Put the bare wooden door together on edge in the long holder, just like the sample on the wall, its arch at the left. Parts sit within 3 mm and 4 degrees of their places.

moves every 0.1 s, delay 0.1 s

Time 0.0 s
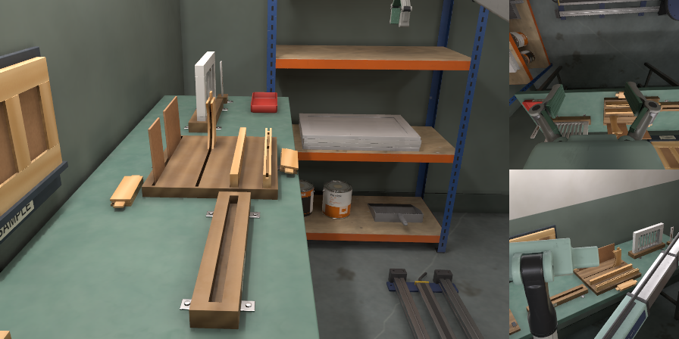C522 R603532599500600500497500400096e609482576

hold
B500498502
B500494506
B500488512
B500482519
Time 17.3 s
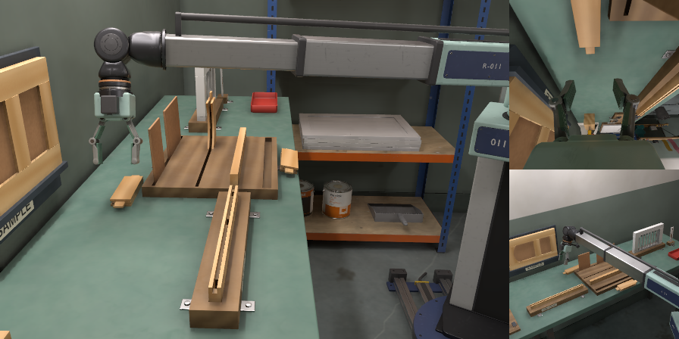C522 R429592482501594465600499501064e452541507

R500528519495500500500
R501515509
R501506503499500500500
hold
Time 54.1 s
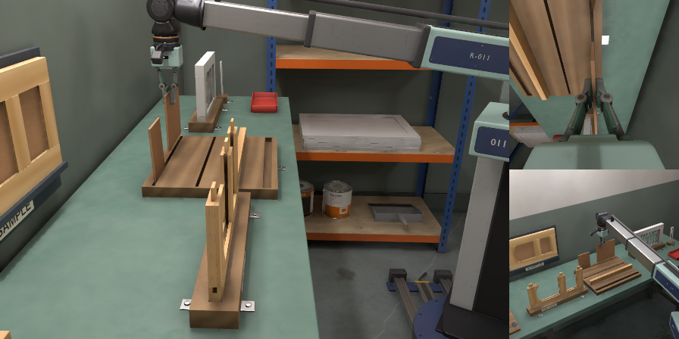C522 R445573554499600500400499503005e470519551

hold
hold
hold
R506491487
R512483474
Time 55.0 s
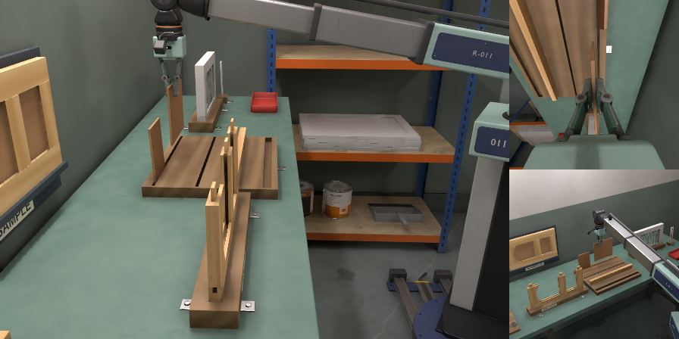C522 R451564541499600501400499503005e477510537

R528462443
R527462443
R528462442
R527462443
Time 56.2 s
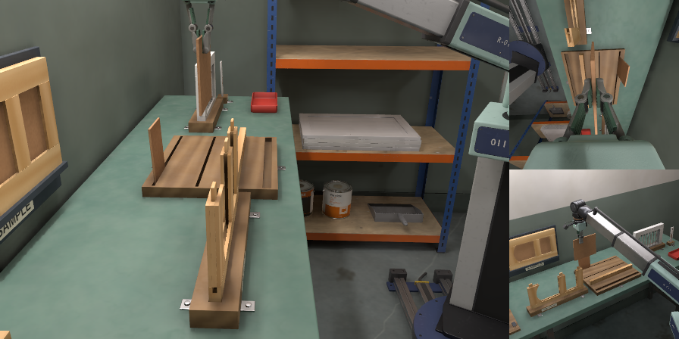C522 R477530485499600501400499503005e501481487

R516487429499500500500
R513492428
R512495427
R510498427
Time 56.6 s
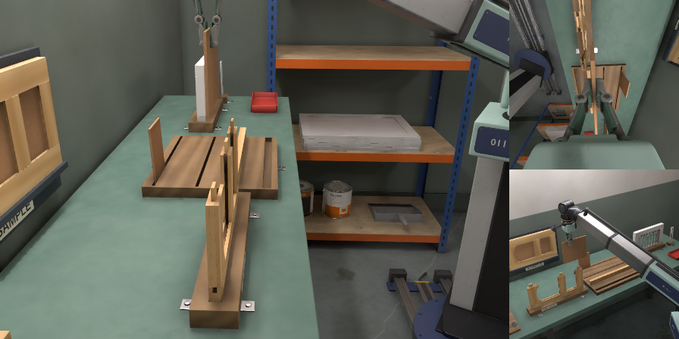C522 R482526462499600500400499503005e504478467

R510499426
R510500426
R510500426
R509500428
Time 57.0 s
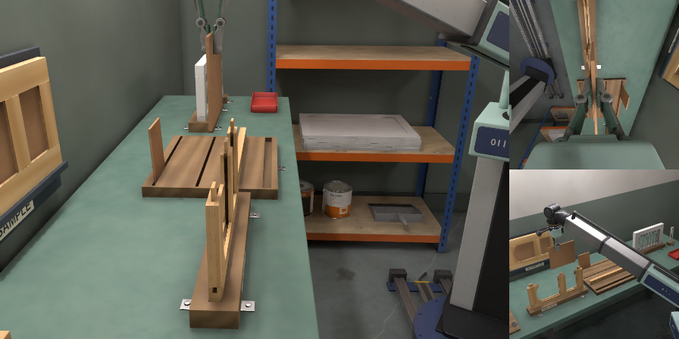C522 R485526439499600500400499503005e507477446

R508500432
R507502439
R506509454
R504515470
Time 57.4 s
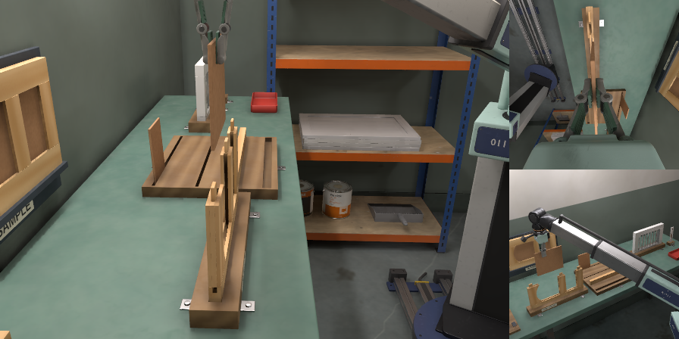C522 R488526417499600500400499503005e508478428

R502514485
hold
R501503498
hold
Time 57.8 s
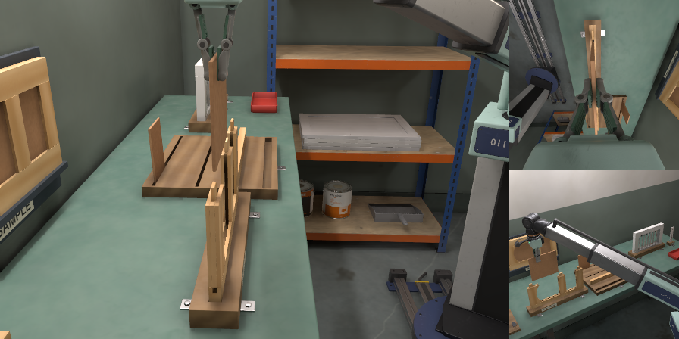C522 R488530412499600500400499503005e509481425

hold
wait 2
R500504500
R499509501
R499513501
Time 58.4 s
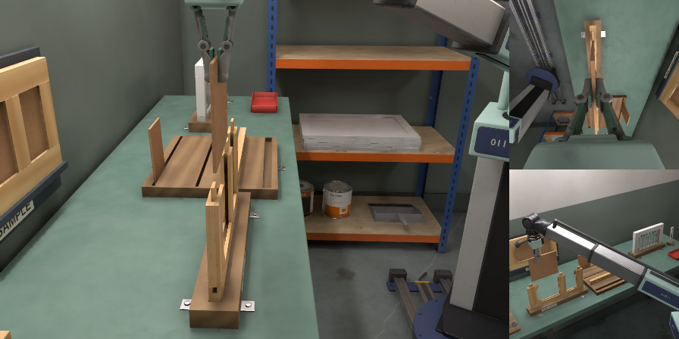C522 R489531412499600500400499503005e509482425

R499515500
R500516500
R500517500
R500516500
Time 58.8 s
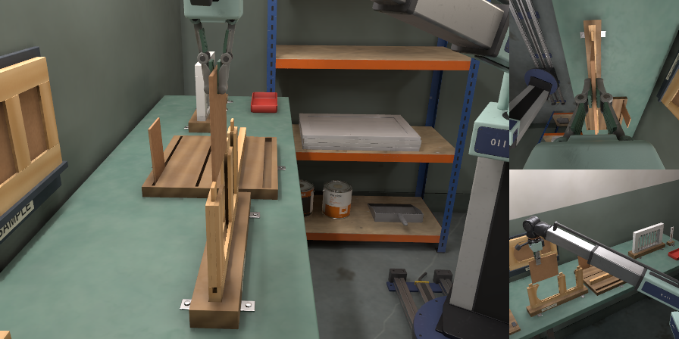C522 R488536412499600500400499503005e509487425

R500514500
R500510500
hold
hold
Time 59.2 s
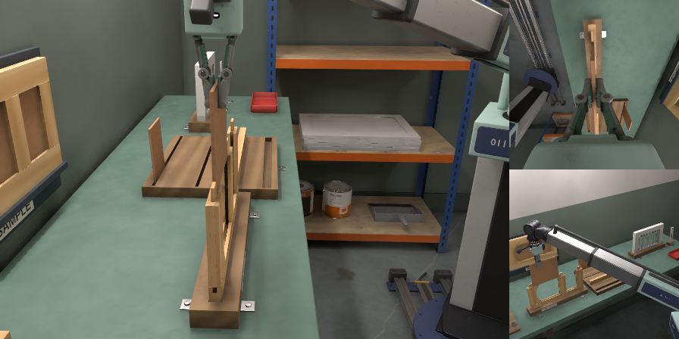C522 R488540412499600500400499503005e509490425

hold
hold
R500514500
R500528500
R500542500
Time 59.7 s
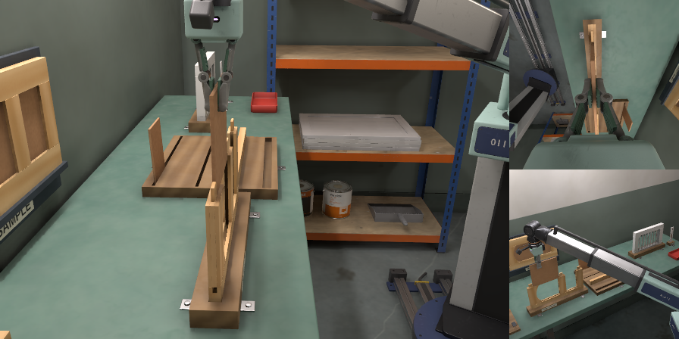C522 R488542412499600500400499503005e509493425

R500548500
R501550500
R500550500
R500545500
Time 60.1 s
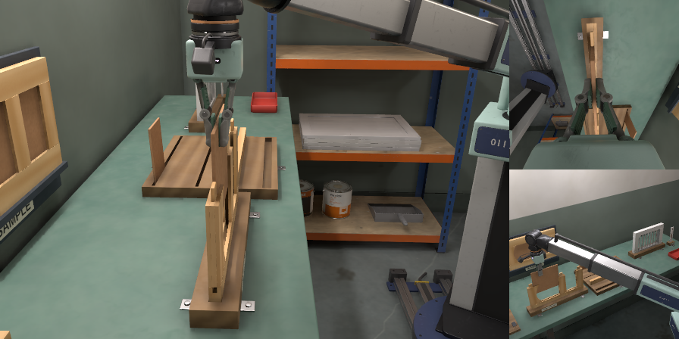C522 R488557412499600500400499503005e509507425

R500537500
R500529500
R500522500
R500516500
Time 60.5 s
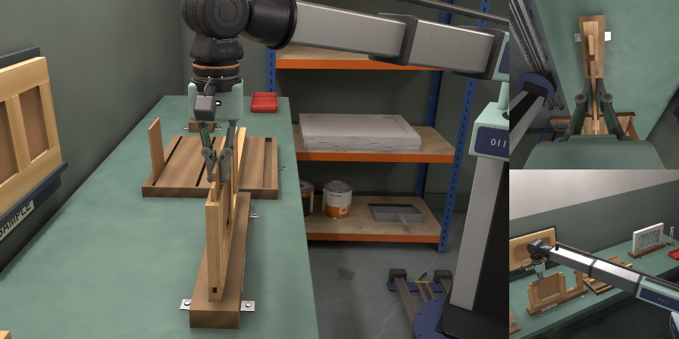C522 R488569412499600500400499503005e509517425

R500512500
R500507500
hold
hold
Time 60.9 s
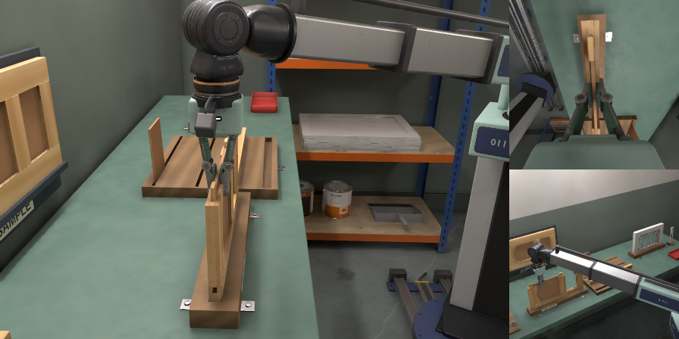C522 R488573412499600500400499503005e510520425

R500501500500500500518
hold
hold
R500501500
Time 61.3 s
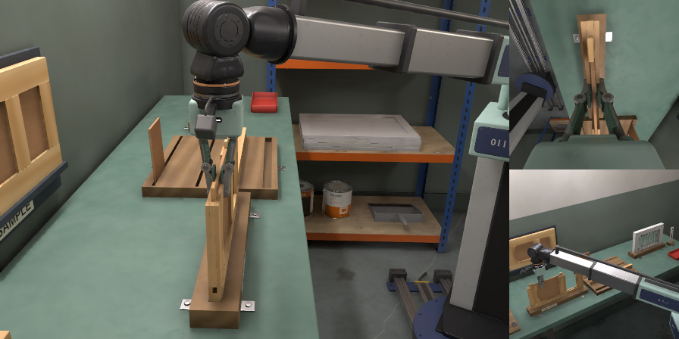C522 R488573412499600500400499503024e510520425

hold
hold
hold
hold
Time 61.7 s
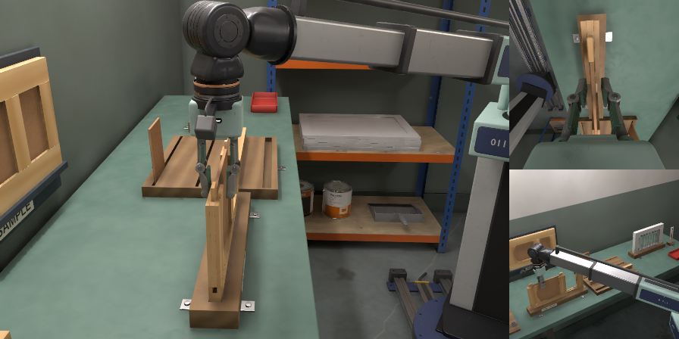C522 R488573412499600500400499503024e510520425

R500485500
R500469502499500500500
R496457511
R490456524499500500504
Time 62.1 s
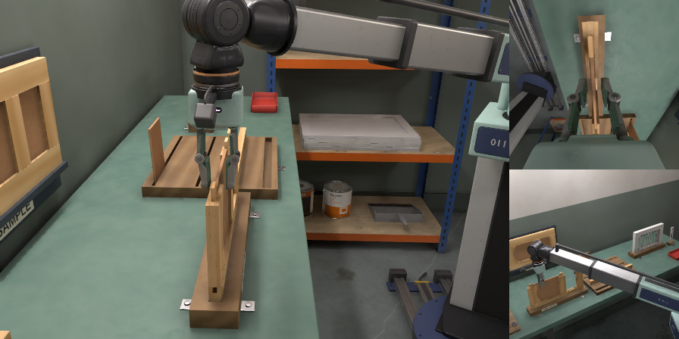C522 R488566413499600500400499503024e509513426

R482463540
R477472554500500500506
R473481563
R471489567
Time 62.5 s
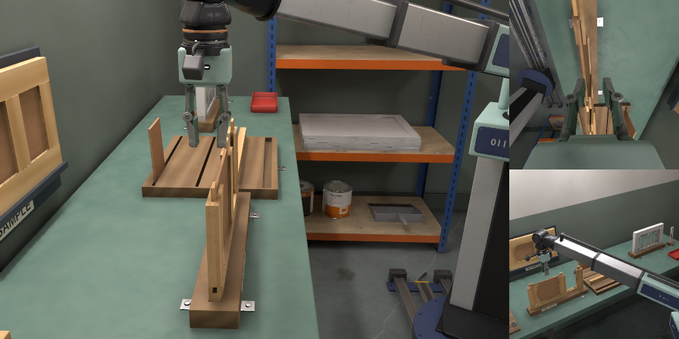C522 R481556428499600499400499503030e504504439

R470497569
R470504569
R470509569
R470513568
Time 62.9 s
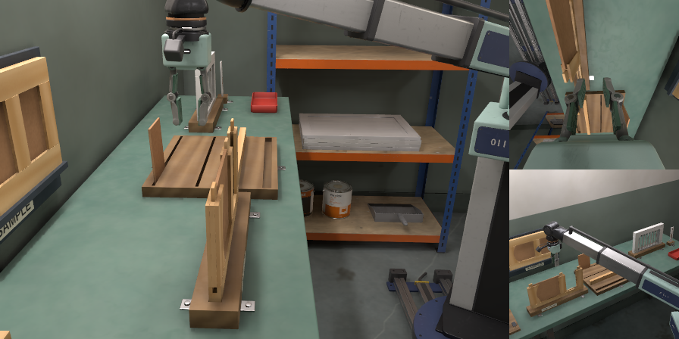C522 R472556449499600499400499503030e495504459

R470515568
R470516568
R470516568
R470516568
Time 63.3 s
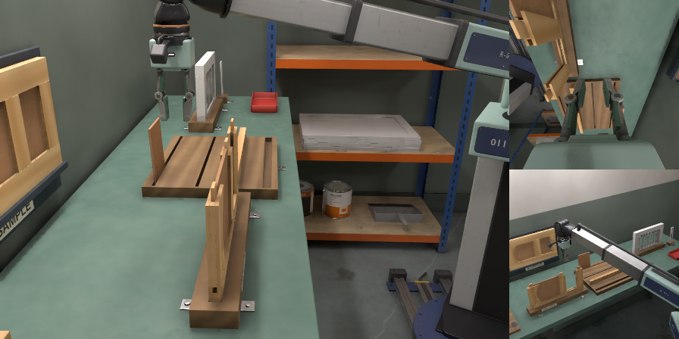C522 R462561471499600499400499503030e486509478

R470516568
R471517568
R471516568
R471516567
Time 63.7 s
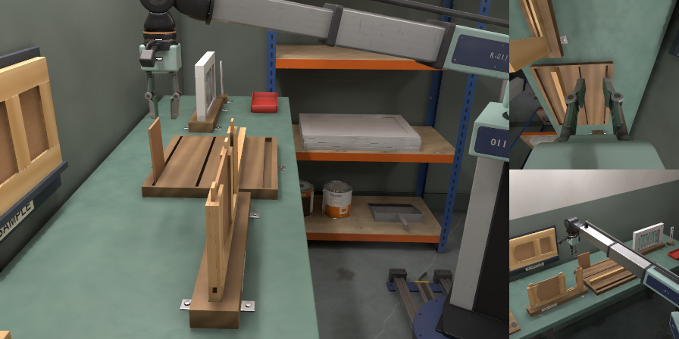C522 R452566493499600499400499503030e477513497

R474514560501500500500
R478512550
R486508533
hold
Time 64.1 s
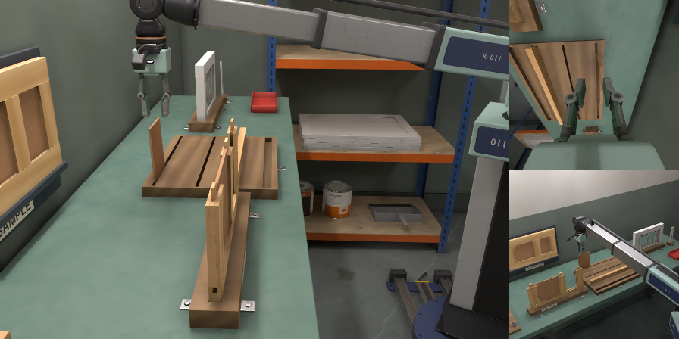C522 R445570510500600500400500503030e470517512

R497501506500500500500
hold
hold
hold
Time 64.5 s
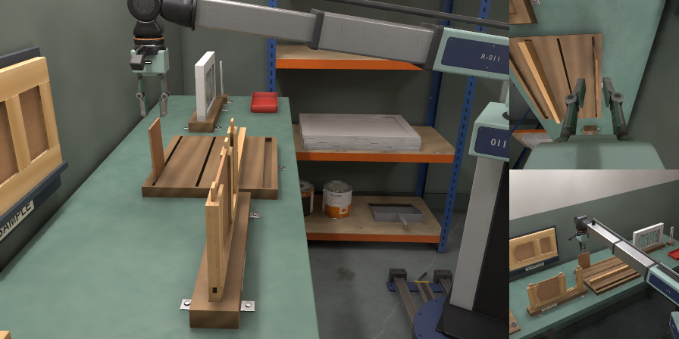C522 R444570511500600499400500503030e469517513

hold
R500512501
R500523502
R500531502
R500531502501500500500
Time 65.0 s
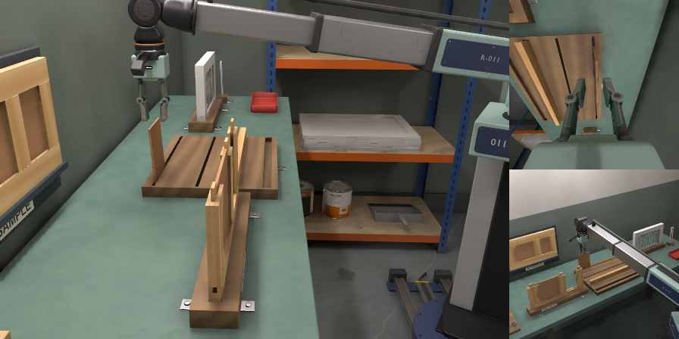C522 R444576512500600500400500503030e469522514

R500527501
R500522500
R500514500
hold
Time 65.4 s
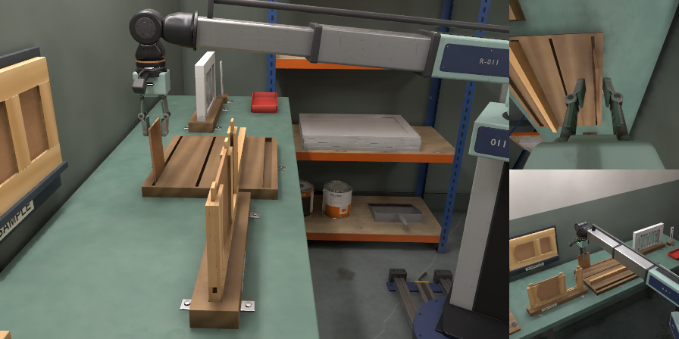C522 R444583512500600500400500503030e469528514

hold
R500501500500500500470
R500500500
hold
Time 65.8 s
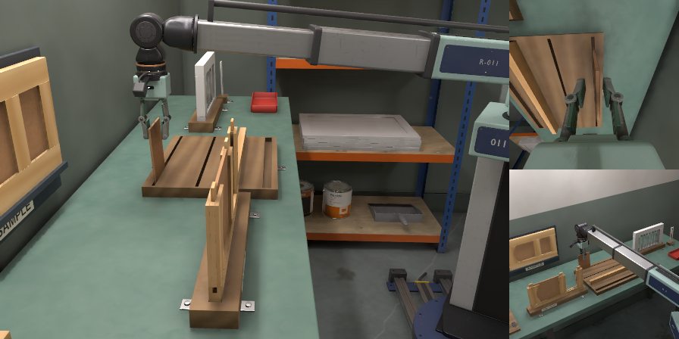C522 R444584512500600500400500503030e469529514

hold
hold
hold
R500499500
R500494500
